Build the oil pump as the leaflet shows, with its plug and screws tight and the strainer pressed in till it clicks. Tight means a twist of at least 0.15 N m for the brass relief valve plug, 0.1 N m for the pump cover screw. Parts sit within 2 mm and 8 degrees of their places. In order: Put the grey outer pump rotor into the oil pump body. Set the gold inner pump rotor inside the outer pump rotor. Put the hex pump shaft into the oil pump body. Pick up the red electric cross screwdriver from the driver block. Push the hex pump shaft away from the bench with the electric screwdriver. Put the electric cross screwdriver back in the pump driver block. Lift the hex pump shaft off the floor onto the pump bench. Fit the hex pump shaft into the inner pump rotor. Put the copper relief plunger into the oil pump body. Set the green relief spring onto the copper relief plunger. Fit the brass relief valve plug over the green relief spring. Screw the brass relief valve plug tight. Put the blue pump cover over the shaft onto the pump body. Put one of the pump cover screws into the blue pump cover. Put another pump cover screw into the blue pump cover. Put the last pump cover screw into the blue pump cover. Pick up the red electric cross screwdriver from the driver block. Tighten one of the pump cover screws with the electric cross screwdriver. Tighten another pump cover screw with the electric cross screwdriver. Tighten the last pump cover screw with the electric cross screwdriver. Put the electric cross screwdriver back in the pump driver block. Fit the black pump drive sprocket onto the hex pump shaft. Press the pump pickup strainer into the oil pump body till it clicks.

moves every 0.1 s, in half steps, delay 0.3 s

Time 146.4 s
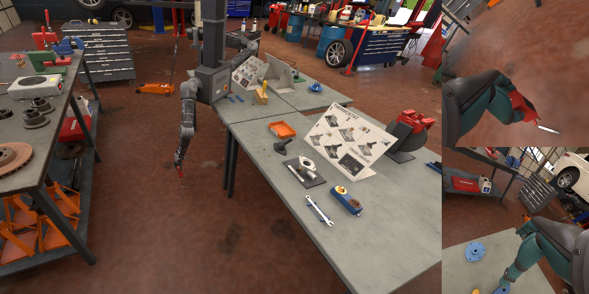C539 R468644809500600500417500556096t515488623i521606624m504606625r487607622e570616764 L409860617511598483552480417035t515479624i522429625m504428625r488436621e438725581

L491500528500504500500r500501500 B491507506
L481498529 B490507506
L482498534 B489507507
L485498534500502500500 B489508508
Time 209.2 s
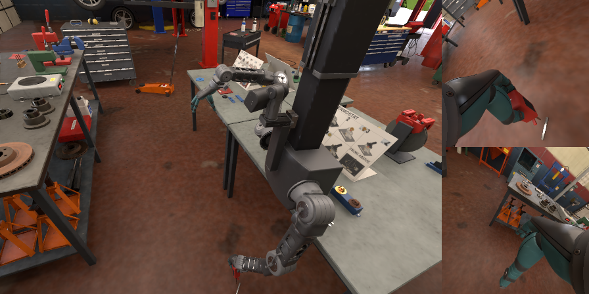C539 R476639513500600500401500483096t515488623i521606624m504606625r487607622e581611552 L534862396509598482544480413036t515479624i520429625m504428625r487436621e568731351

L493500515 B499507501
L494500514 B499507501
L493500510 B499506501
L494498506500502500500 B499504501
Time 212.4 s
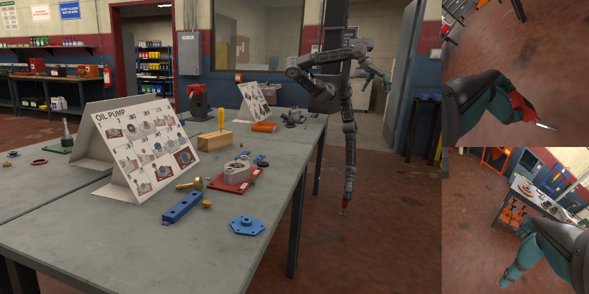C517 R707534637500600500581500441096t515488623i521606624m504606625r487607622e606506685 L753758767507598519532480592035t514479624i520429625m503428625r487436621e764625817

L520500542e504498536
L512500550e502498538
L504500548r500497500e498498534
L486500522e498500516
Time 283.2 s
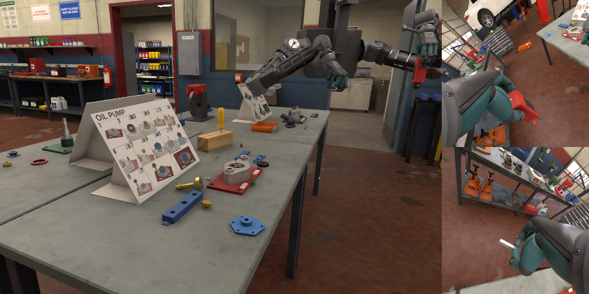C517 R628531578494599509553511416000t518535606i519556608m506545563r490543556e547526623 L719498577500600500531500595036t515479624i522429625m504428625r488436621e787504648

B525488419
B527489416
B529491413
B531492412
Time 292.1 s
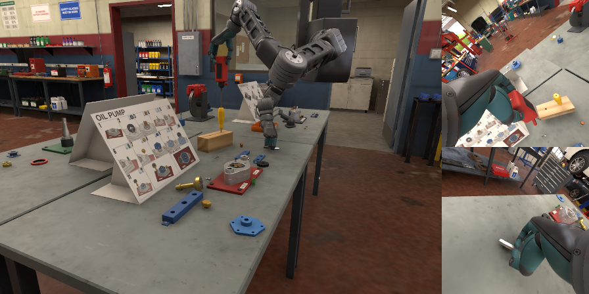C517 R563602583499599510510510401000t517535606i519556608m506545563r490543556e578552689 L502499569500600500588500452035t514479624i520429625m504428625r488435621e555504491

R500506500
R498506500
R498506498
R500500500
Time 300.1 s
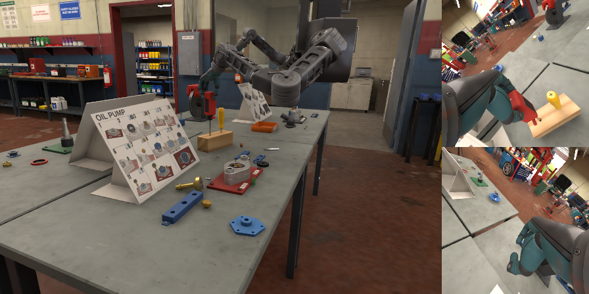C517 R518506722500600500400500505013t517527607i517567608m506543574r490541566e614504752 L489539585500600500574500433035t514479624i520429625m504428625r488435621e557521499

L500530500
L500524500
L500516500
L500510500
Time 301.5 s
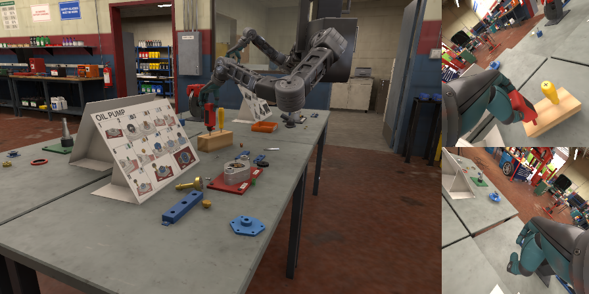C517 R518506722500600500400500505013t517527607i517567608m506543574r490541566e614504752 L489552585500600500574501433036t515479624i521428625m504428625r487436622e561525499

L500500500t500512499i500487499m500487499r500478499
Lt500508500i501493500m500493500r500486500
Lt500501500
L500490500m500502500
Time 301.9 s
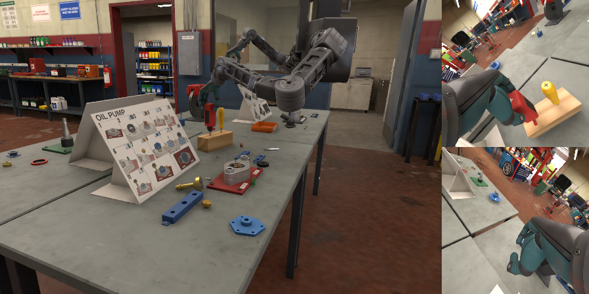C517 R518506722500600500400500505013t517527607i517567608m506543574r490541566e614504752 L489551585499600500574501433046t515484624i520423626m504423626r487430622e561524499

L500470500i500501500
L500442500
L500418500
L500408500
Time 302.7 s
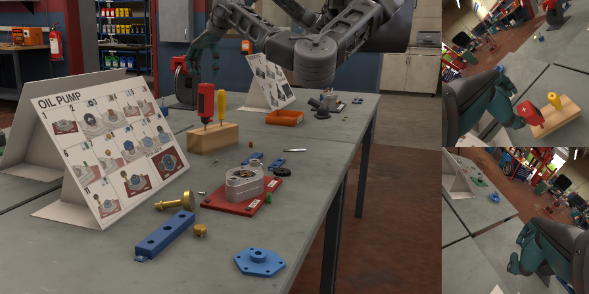C517 R518506722500600500400500505013t517527607i517567608m506543574r490541566e614504752 L489534585499600500574501433058t515490624i521417625m504417625r487416622e556520499

L500486500
hold
hold
hold
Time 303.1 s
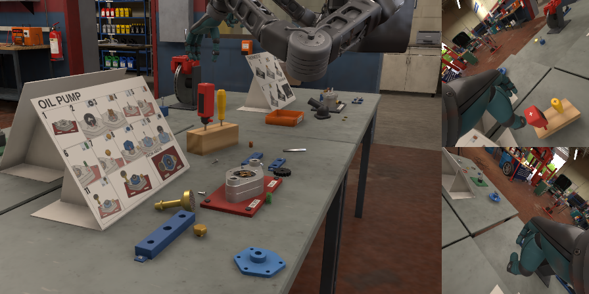C517 R518506722500600500400500505013t517527607i517567608m506543574r490541566e614504752 L489525585499600500574501433058t515490624i521417625m504417625r487416622e552516501

Lt500502501i499497501m500505499r500501500
Lt500509501i498489501m500521489r500516495
Lt500516500i496484500m501533472r501537477
Lt500518498i495483497m502532458r502539458
Lt500514498i496489497m501517464r504525452
Li498494498m501507478
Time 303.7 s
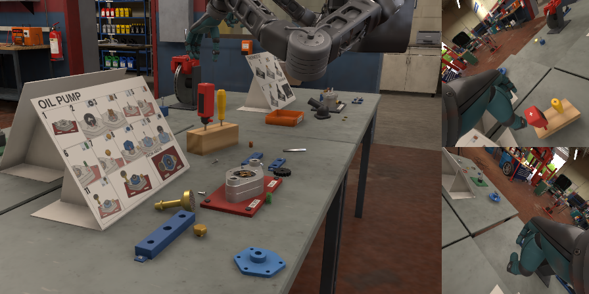C517 R518506722500600500400500505013t517527607i517567608m506543574r490541566e614504752 L489524585499600500574501433061t515496625i519409627m504431619r487426619e552516501

Lm501501492
Lm501501496r500500496
Lm500500498
hold
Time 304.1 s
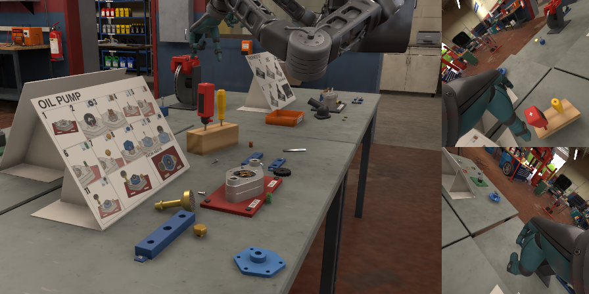C517 R518506722500600500400500505013t517527607i517567608m506543574r490541566e614504752 L489524585499600500574501433072t515512623i515394624m506456577r490460568e552516501

hold
L502486500
L502470500
L516482498504506496500
L536518494510514490500t500497501i500504501
L558556490514520484500t500488502i500518502
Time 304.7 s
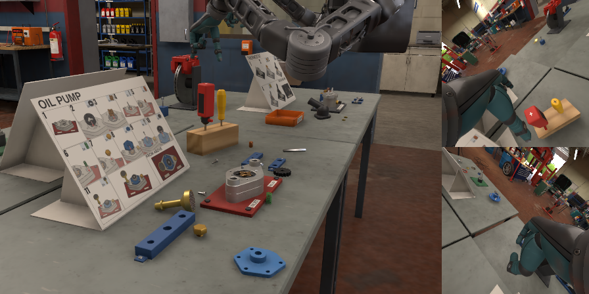C517 R518506722500600500400500505013t517527607i517567608m506543574r490541566e614504752 L489524585500600500574500433072t515513623i515394624m506456574r490460566e552516501

L568574488516522480500
L568582488516524480500t500487500i500513500
L568582488516524480500t500491500i500511500
L570584490514526478500t500491500i500512500
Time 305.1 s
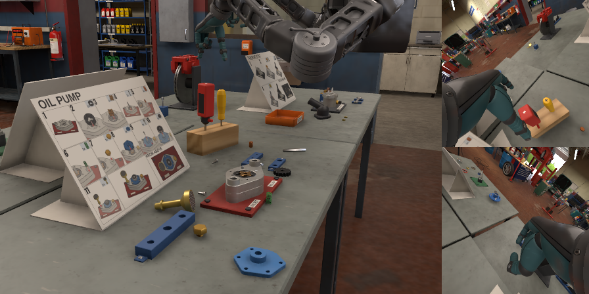C517 R518506722500600500400500505013t517527607i517567608m506543574r490541566e614504752 L495526584505600506568500427065t515509624i515401625m506456574r490460566e556517498

L568584490514526478500t500489500i500512500
L566584490514524476500t500490500i500512500
L568582490512524476500t500491500i500511500
L570582490510524476500t500491500i500505500
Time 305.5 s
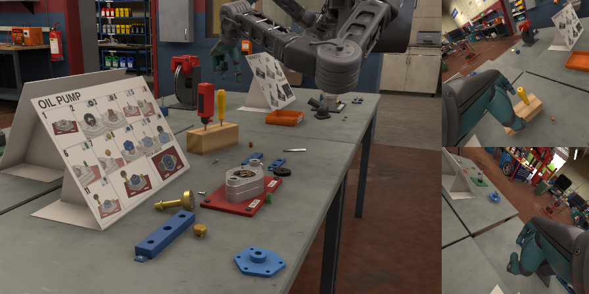C517 R518506722500600500400500505013t517527607i517567608m506543574r490541566e614504752 L508540582519597513557500418044t515496625i515417625m506456574r490460566e569522491

L568584490510524476500t500491500i500504500
L568584490508524476500
L568584492508526474500t501490498i501514497m500500499r500500499
L568584492506526474500t500495500i499501500m500500501r500501500
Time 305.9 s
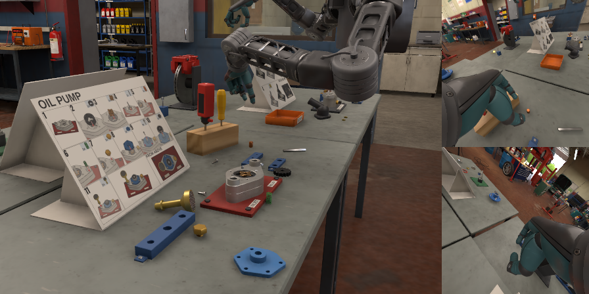C517 R518506722500600500400500505013t517527607i517567608m506543574r490541566e614504752 L524558580539591517540500408023t515483625i515432626m506456574r490460566e578526488

L568584492504524474500t501488497i501511497m500500499r500500499
L558578494502520480500t499500500i499494501m500500501r500500501e506522516
L542572496502514484500
L522556498502508492500t499505501
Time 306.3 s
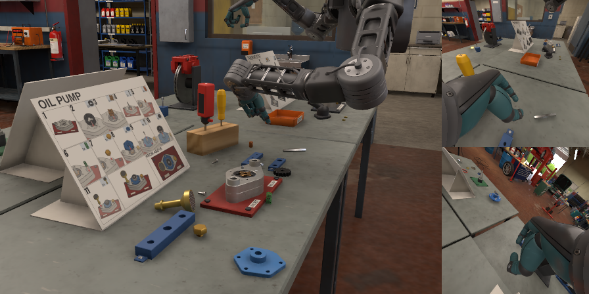C517 R518506722500600500400500505013t517527607i517567608m506543574r490541566e614504752 L537573579554583515526500403011t515473624i516439624m506456574r490460566e583531490

L508542498
L502524500
hold
hold
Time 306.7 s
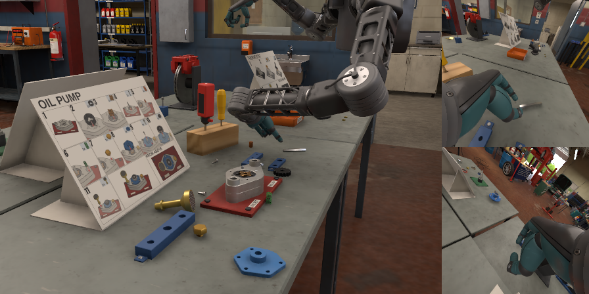C517 R518506722500600500400500505013t517527607i517567608m506543574r490541566e614504752 L548589577567574509513500401011t515472624i515435625m506456575r490460566e584536493

hold
L504504508
L510510518
L518516528500502500500
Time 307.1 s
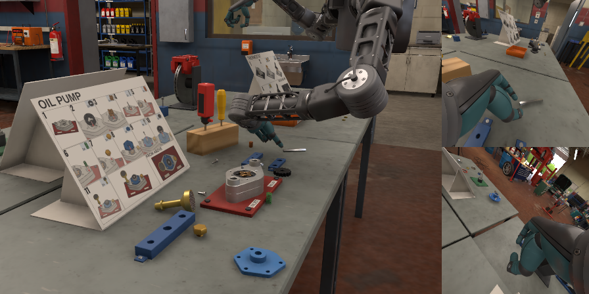C517 R518506722500600500400500505013t517527607i517567608m506543574r490541566e614504752 L549592577567574509513500401012t515473624i515435625m506456575r490460566e584537494

L522520528
L524522520
L524520508
L518514502
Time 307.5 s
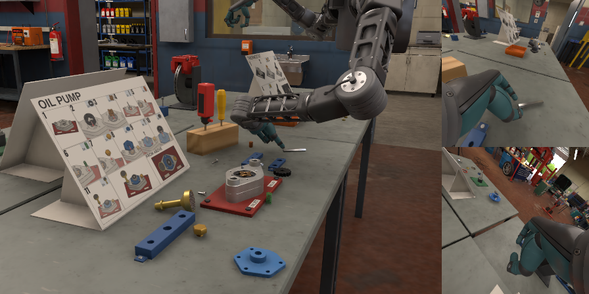C517 R518506722500600500400500505013t517527607i517567608m506543574r490541566e614504752 L551594581567574508512500401012t515473624i515435625m506456575r490460566e584538496

L512510500
L506506500
hold
L500500500
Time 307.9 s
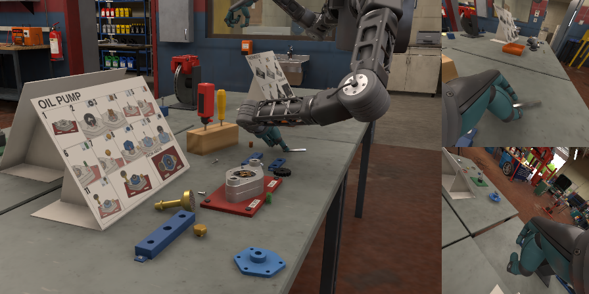C517 R518506722500600500400500505013t517527607i517567608m506543574r490541566e614504752 L555598583567574508512500401012t515473624i515435625m506456575r490460566e586540496

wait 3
L500502500
L500504500
L500506500
L500500500
Li500499500
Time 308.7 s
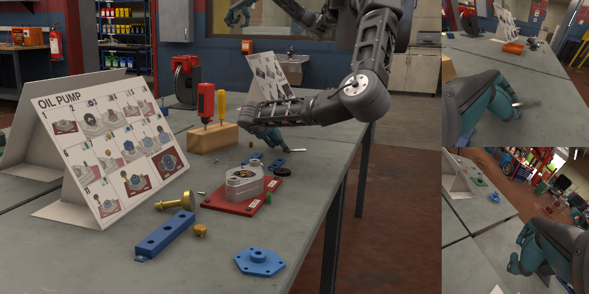C517 R518506722500600500400500505013t517527607i517567608m506543574r490541566e614504752 L556599583567574508512500401012t515473624i515435625m506456575r490460566e587540496

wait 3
Lt500500501
L500500500498500500500
L502502502492506498500
L502504502490510498500
L500504502492508500500
L500504500
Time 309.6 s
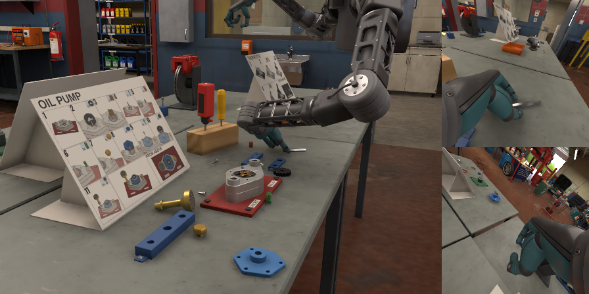C517 R518506722500600500400500505013t517527607i517567608m506543574r490541566e614504752 L555599583567574508512500401012t515472625i515434625m506456575r490460566e587540496

L500504498498500500500i499498501
Lt500493500i499502501
hold
Lt500493499i500504500
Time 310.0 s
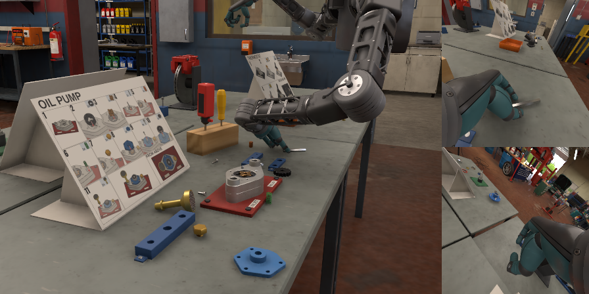C517 R518506722500600500400500505013t517527607i517567608m506543574r490541566e614504752 L556599583567574501507495400012t515473625i516435625m506456575r490460566e584540498

Lt500493500i500506500
Lt500494500i500506500
Li500506500
Li500507499
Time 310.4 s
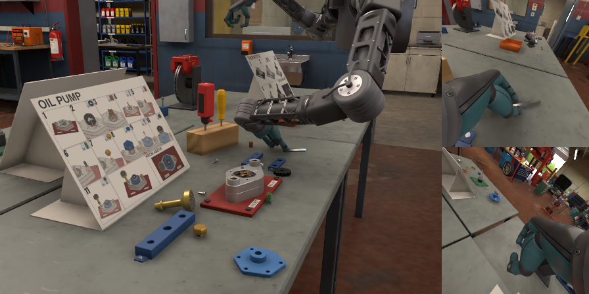C517 R518506722500600500400500505013t517527607i517567608m506543574r490541566e614504752 L555599584568574501507495400005t515466625i516437626m506456575r490460566e584540498

Lt500494498i500506498m500500499r500500499
Lt501487495i502512495m500500497r500500497
Lt502481493i503517493
Lt501481493i503517493m500500497r500500497
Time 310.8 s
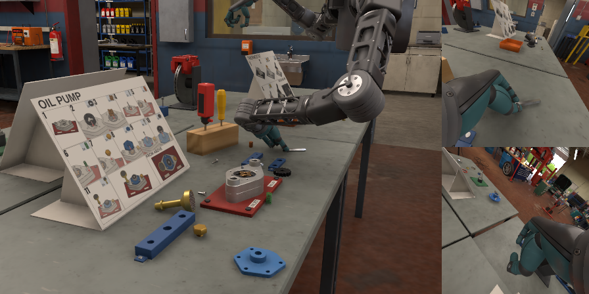C517 R518506722500600500400500505013t517527607i517567608m506543574r490541566e614504752 L555599584568574501507495400000t515462625i516442626m506456575r490460566e584540498

Lm500500497r500500497
Lm500500497r500500497
Lm500500497r500500497
Lm500500497r500500497
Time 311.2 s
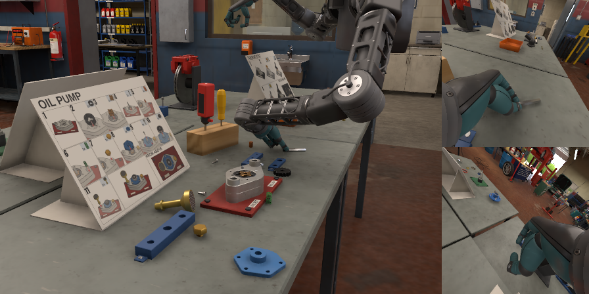C517 R518506722500600500400500505013t517527607i517567608m506543574r490541566e614504752 L555599583568574501507495400000t516460624i516443626m506456572r490460563e584541498

hold
L502502498m500500497r500499497
L502500498
L502498498i503517493m500500497
L500496500r500499499
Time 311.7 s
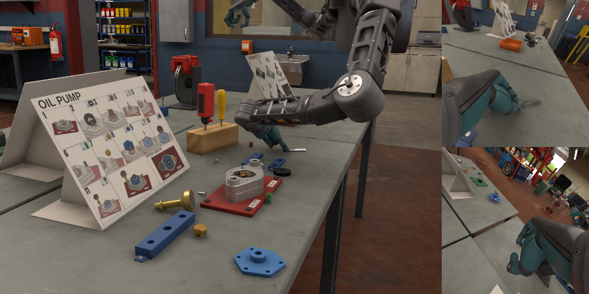C517 R518506722500600500400500505013t517527607i517567608m506543574r490541566e614504752 L555599583568574501507494400000t516460624i516443626m506456567r490460559e584540498

L500494500
L500496498t500488495i500512495m500499499r500498499
L500494500t501490496i500510496r500499500
L500492500t502489495i501512495
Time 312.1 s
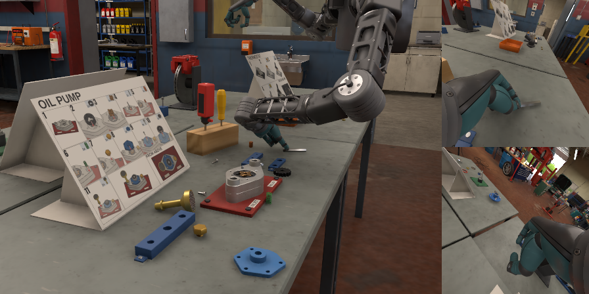C517 R518506722500600500400500505013t517527607i517567608m506543574r490541566e614504752 L555598583568574501507494400000t516456623i518447624m506456564r490458556e584540498

Lt502489496i502511496
Lt502488495i502512495
Lt502487495i502513495
Lt502486494i502514494
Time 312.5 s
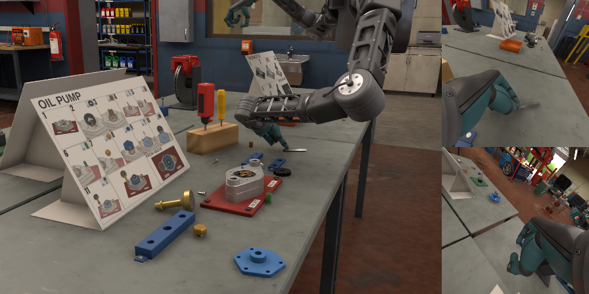C517 R518506722500600500400500505013t517527607i517567608m506543574r490541566e614504752 L556597583567574501507494400000t514456623i517447624m506455563r490457556e584540497

Lt503486494
hold
L500490500t503490496i502510496m500501501r500501501
L500480500t502500499i501502499m500502504r500501505
L500472500t501511501i499492501m500503508r500502508
L500470500t501512501i499490501m500500509r500502508
L500478500t500510501m500499506r500501505
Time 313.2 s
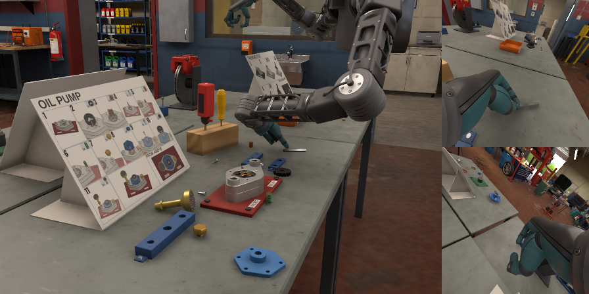C517 R518506722500600500400500505013t517527607i517567608m506543574r490541566e614504752 L556595583567574501507494400000t514456623i517447625m506456564r490458557e584539497

Li499496501m500499504
Lt500501500r500500501
L500500500
hold
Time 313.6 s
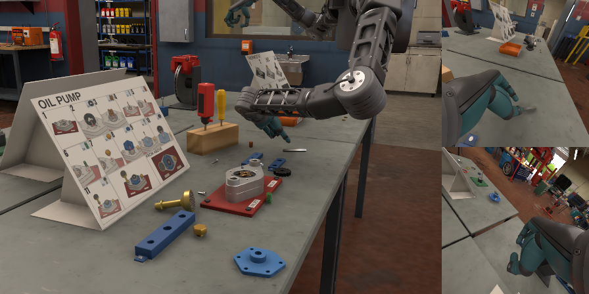C517 R518506722500600500400500505013t517527607i517567608m506543574r490541566e614504752 L556590583567574501507494400006t515468624i516438625m506456573r490460565e584538495

Li500499500
Lt500507502i499490502
Lt500522503i499474502
Lt500535500i500463498
Lt500536497i501467495
Li501481495
hold
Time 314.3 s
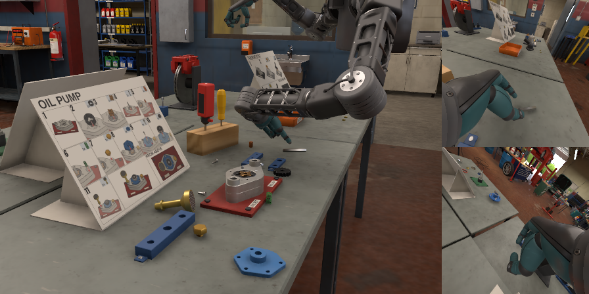C517 R518506722500600500400500505013t517527607i517567608m506543574r490541566e614504752 L556590583567574501507494400029t515482627i514419629m506457575r490460566e584538495

hold
hold
L504502500500500510500t500498501i500504502
L508502502500502520500t500489501i500513502
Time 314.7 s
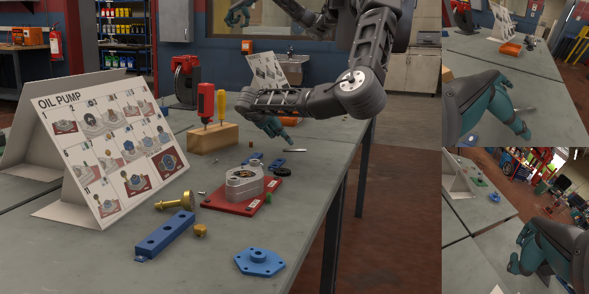C517 R518506722500600500400500505013t517527607i517567608m506543574r490541566e614504752 L556590583567574501507494400071t515512623i515394623m506457575r490460566e584538495

L514504502500504530500i500513502
L518506502500504538500t500487501i500511500
L520508502500504544500i500505499
L522510502502504546500t500496499i500503499
L522510502502504546500t500500497
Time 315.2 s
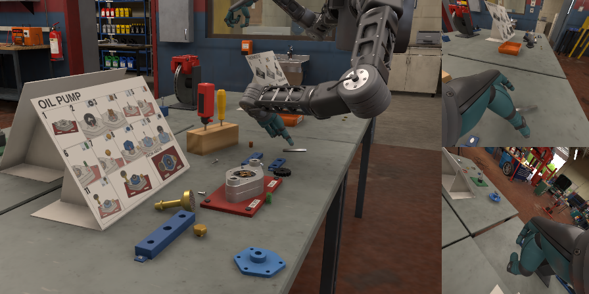C517 R518506722500600500400500505013t517527607i517567608m506543574r490541566e614504752 L557591583558581500507495400059t515505624i515405625m506457575r490460566e586536493

L524510502502504546500t500500499
L522508504502504542500i500503500
L518508504502504536500t499500500i499500500
L512506502502504528500t499499499
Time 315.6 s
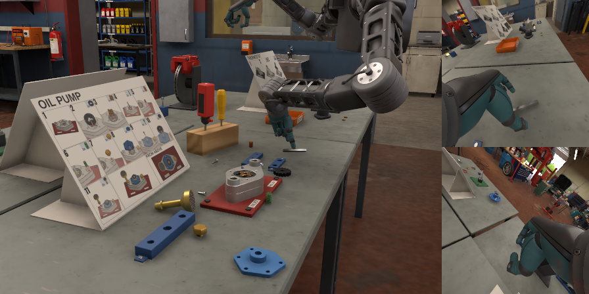C517 R518506722500600500400500505013t517527607i517567608m506543574r490541566e614504752 L560593584531595499505497400047t515496625i515410624m506457575r490460566e593532487

L510504500500502520500t500498498i500502495
L506502500500500512500t501492491i501511483
Lt501489484i501511484
Lt501491485i501509489
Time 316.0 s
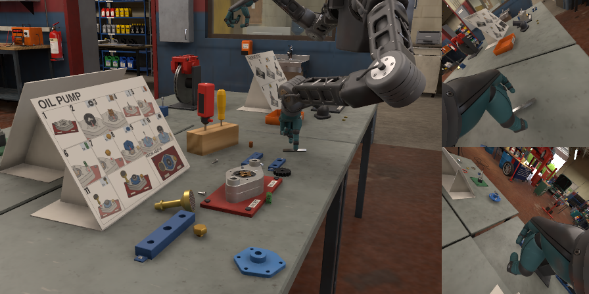C517 R518506722500600500400500505013t517527607i517567608m506543574r490541566e614504752 L562595584507600500504500400047t515496624i515412624m506457575r490460566e599528483

Lt501491491i501510498
Lt501491497i501511500
Lt501488499i500505500
Lt500494500
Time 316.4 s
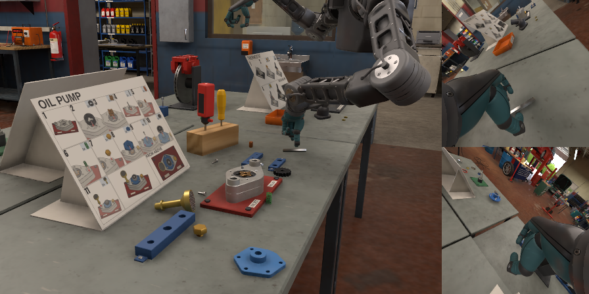C517 R518506722500600500400500505013t517527607i517567608m506543574r490541566e614504752 L563595584500600500503500400029t516484610i516424608m506457575r490460566e600527482

Lt500499499i501505498m500500498r500500499
Lt500504500i500503500m500500499r499500500
Lt500499500r499500500
Lt501497500m500500501r500500501
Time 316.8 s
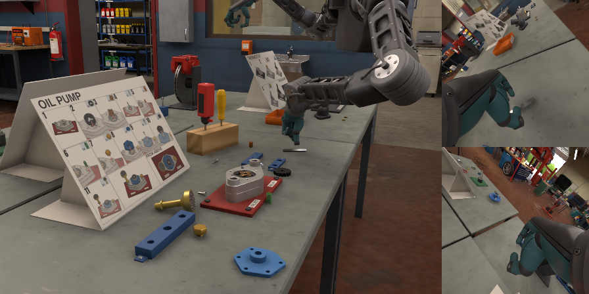C517 R518506722500600500400500505013t517527607i517567608m506543574r490541566e614504752 L563595584500600500503500400014t517473607i517432608m506457575r490460566e600527482

Li500501500
Lt501493497i502508496m500500499r501500498
Lt500499500i500500499m500500501r500500499
L500506500i500498501m500500501r500500501
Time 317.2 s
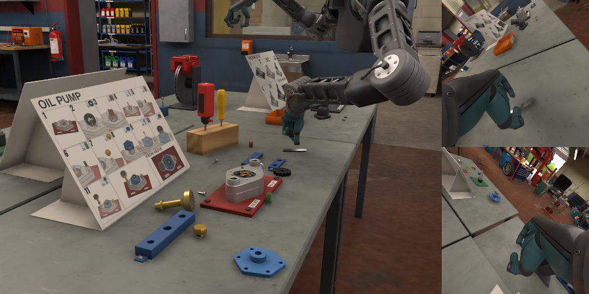C517 R518506722500600500400500505013t517527607i517567608m506543574r490541566e614504752 L563595584500600500503500400014t517474607i517435608m506457573r489460566e600527482

L500514500r500500501
L500518500
L500516500
L500510500
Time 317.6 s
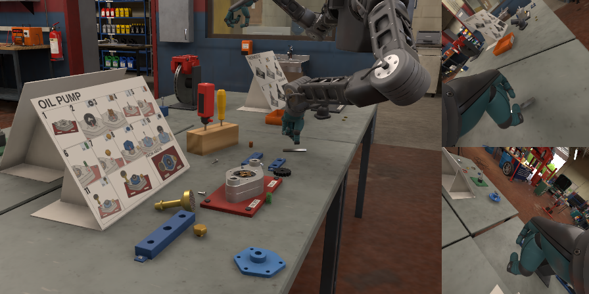C517 R518506722500600500400500505013t517527607i517567608m506543574r490541566e614504752 L563596584500600500503500400007t518470605i518438606m506457574r490460565e600527482

hold
hold
hold
L500502500
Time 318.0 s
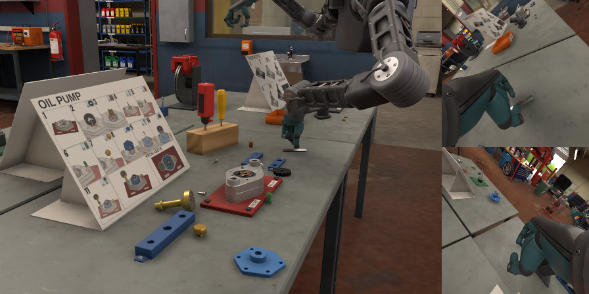C517 R518506722500600500400500505013t517527607i517567608m506543574r490541566e614504752 L563599584500600500503500400010t517471606i518435608m506457575r490460566e600528483

L502506500
L502508500
L502510500
L500510500
L500510500
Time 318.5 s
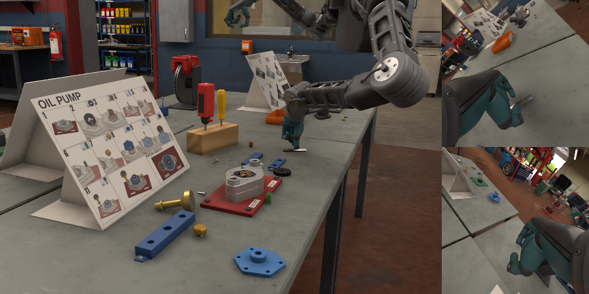C517 R518506722500600500400500505013t517527607i517567608m506543574r490541566e614504752 L563600584500600500503500400010t517471606i518435608m506457575r490460566e601528483

L500508500
L500508498
L500508498
L500506500
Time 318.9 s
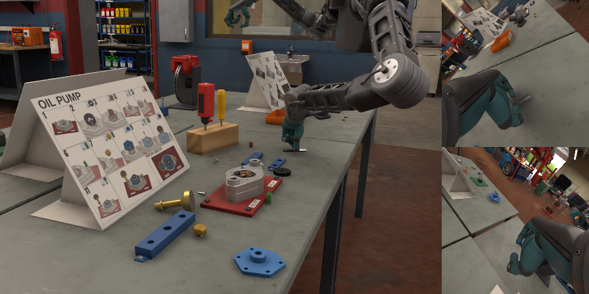C517 R518506722500600500400500505013t517527607i517567608m506543574r490541566e614504752 L563602584500600500503500400010t517471606i518435608m506457575r490460566e601529483

L500506500
L498506500
L498506500
L500498500i499500500
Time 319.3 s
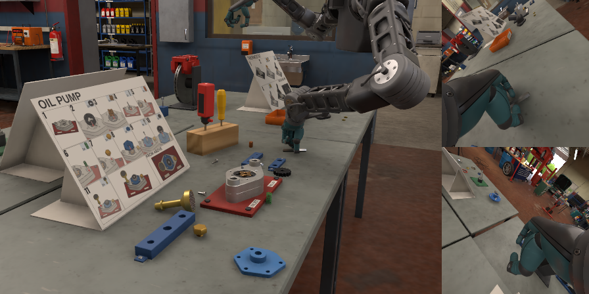C517 R518506722500600500400500505013t517527607i517567608m506543574r490541566e614504752 L563603584500600500503500400010t517471606i518435608m506457575r490460566e601529484

L500498498
hold
hold
hold
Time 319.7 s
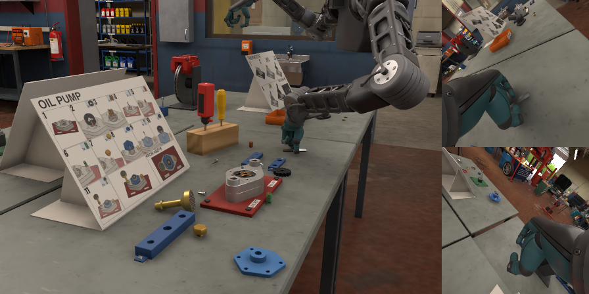C517 R518506722500600500400500505013t517527607i517567608m506543574r490541566e614504752 L563603584500600500503500400010t517471606i518435608m506457575r490460566e601530484

hold
Lt500495500i500505500
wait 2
Lt500498500i500505500
Li500505500
Lt500498500
